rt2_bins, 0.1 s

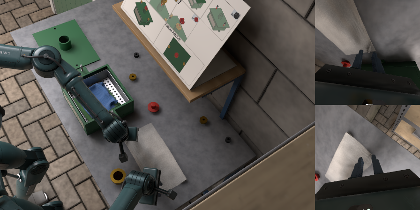R 523 -325 35, 38 5 -92, -53 -81 -26, 26. L 508 -92 34, 30 29 -91, -85 52 -12, 26. Base. Camera 293 -636 1173, 28 46 -84, 90 -44 6

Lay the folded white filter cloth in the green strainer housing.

0 125 128 135 128 128 128 196 126 127 136 128 128 128 194 128 128 128
